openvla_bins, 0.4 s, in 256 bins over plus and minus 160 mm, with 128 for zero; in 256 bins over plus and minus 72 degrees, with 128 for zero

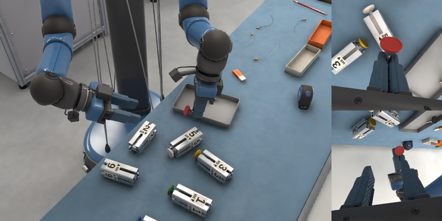R -85 2 921, 86 24 46, -16 -72 67, 44. L 91 4 1009, -14 73 67, 2 -67 74, 6. Camera 870, 0 -69 -73

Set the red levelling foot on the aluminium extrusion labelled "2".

153 136 143 128 128 128 119 94 148 110 135 112 123 0
